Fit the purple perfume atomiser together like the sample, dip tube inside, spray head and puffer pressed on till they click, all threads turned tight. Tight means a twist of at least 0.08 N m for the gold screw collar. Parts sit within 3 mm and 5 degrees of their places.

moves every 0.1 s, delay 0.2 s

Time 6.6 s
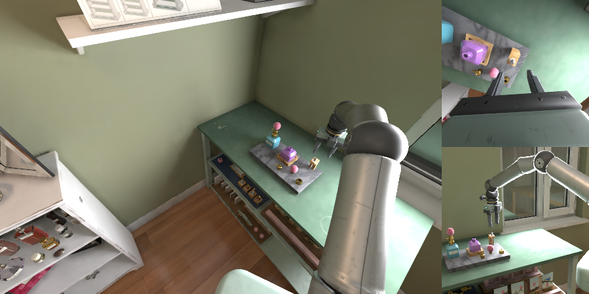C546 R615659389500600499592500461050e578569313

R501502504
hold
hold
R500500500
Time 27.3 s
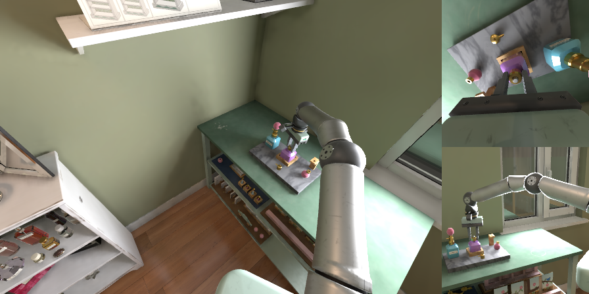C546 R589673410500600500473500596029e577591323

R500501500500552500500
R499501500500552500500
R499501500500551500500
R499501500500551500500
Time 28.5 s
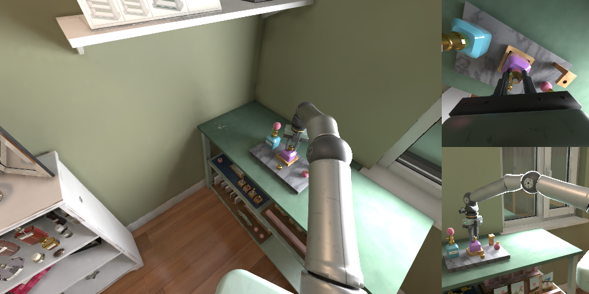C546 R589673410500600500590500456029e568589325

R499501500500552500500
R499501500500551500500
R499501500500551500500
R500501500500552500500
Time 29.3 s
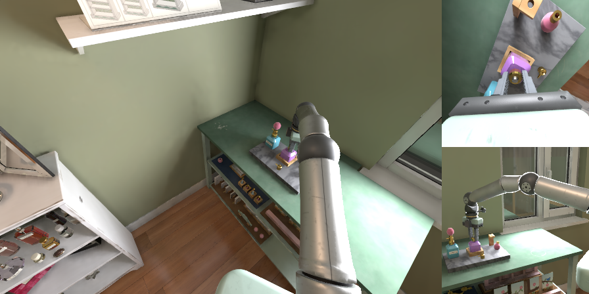C546 R589673410500600500456500410029e562590327

R500501500500551500500
R500500500500543500500
R499500500500531500500
R499500500500518500500
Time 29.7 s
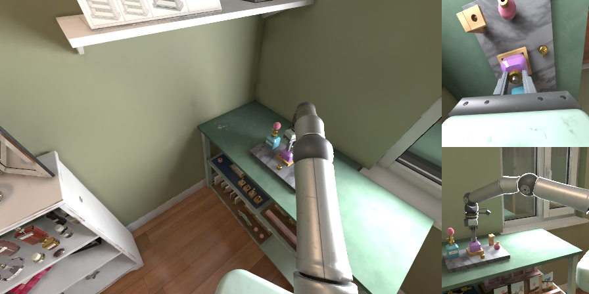C546 R589673410500600500406500466029e559591328

hold
hold
R500500500500500500510
R500500500500500500509
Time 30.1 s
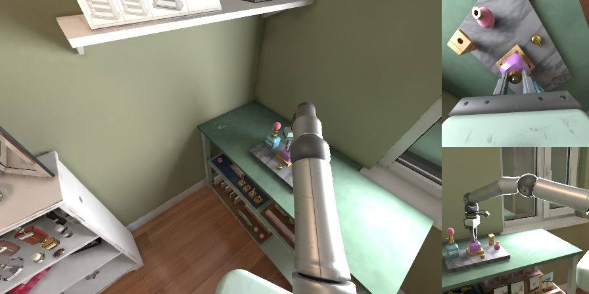C546 R589673410500600500400500496029e558591328

R500500500500499500500
R500500500500490500500
R500500500500478500500
R501500500500465500500
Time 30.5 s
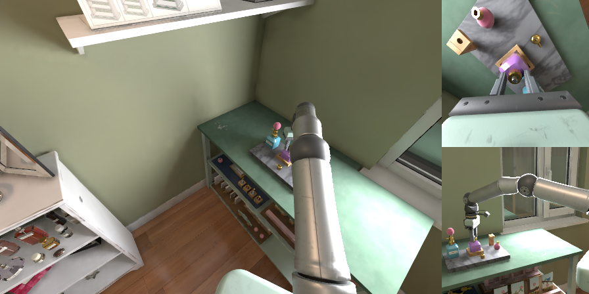C546 R589673410500600500400500496038e558591328

R501500500500455500500
R501500500500450500500
R500500500500449500500
R500500500500449500500
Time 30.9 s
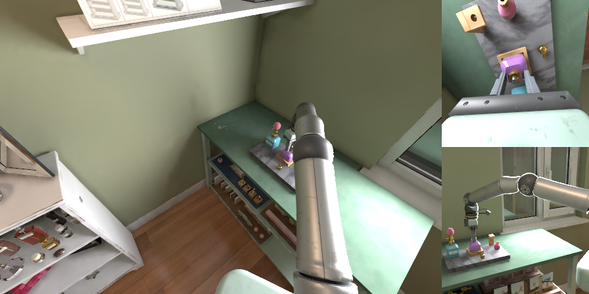C546 R589673410500600500414500449038e560590327

R500500500499448500500
R500500500499448500500
R500500500500449500500
R500499500500449501500
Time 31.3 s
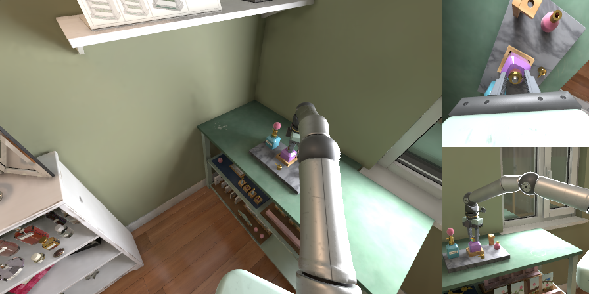C546 R589673410500600500475500403038e563590327

R499500500500448500500
R500501500500448500500
R500500500500448500500
R501500500500449500500
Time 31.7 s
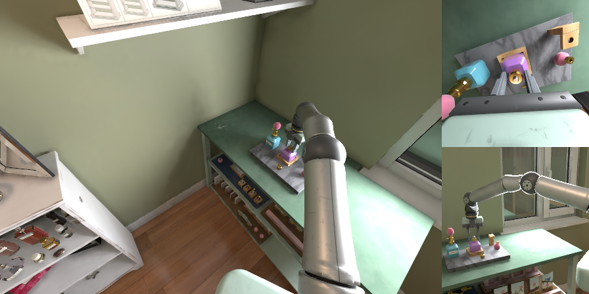C546 R589673410500600500550500414038e566589326

R500500500500449500500
R499500500500448500500
R500500500500448500500
R500500500500449500500
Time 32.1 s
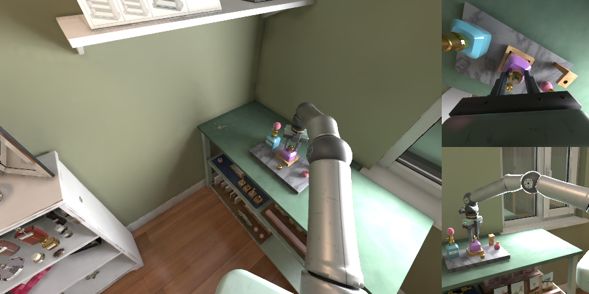C546 R589673410500600500597500474038e569589325

R500500500500449500500
R500500499500448500500
R500500500500448500500
R501500500500449499500
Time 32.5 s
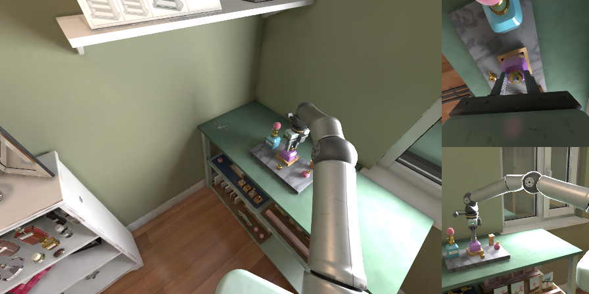C546 R589673410500600500587500550038e572590324

R500500500500449500500
R499500500500448500500
R501500500500449500500
R500501500500458500500
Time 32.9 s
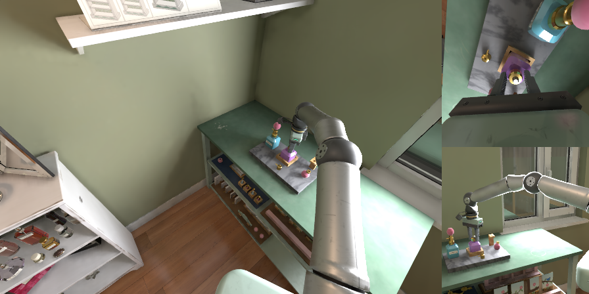C546 R589673410500600500517500599038e576591323

R500500500500469500500
R500500500500482500500
hold
hold
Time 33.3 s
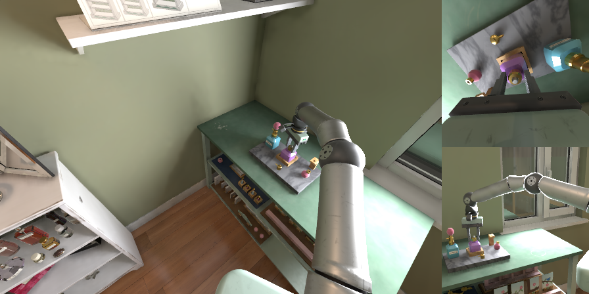C546 R589673410500600500464500593038e577591323

R500500500500500500487
hold
hold
hold
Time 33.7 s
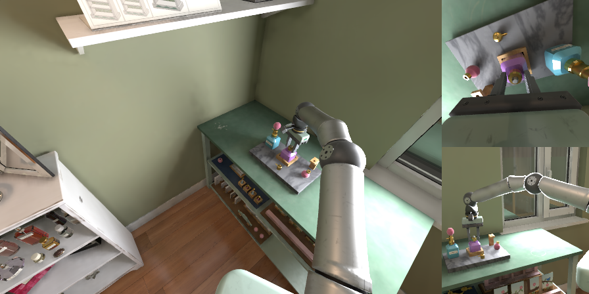C546 R589673410500600500459500591029e577592323

R500500500500501500494
R500500500500510500500
R500500500500522500500
R500500500500535500500
R500500500500545500500
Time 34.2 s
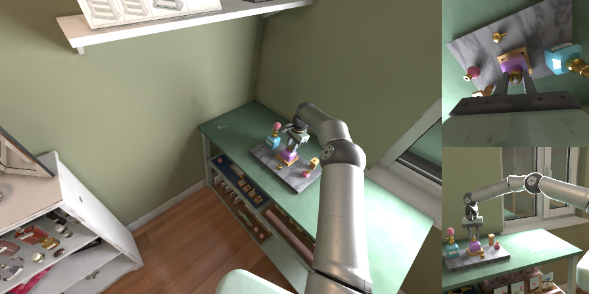C546 R589673410500600500469500595029e577591323

R500500500500550500500
R500500500500551500500
R500500500500552500500
R500500500500552500500
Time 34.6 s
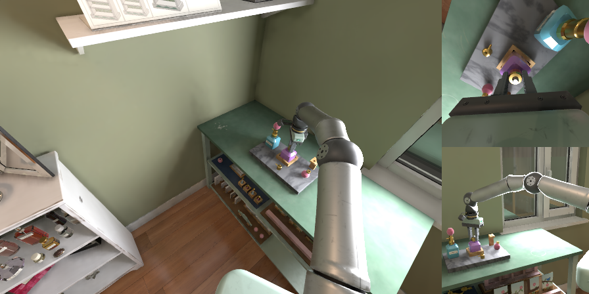C546 R589673410500600500526500596029e575590324

R500500500500551500500
R500500500500551500500
R500500500500552500500
R500500500500552500500
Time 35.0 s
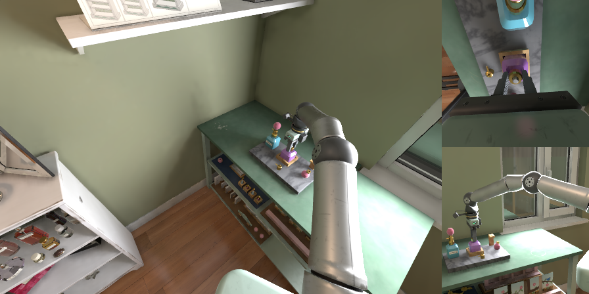C546 R589673410500600500587500550029e572590324

R500500500500552500500
R499500500500551500500
R499500500500551500500
R499500500500552500500
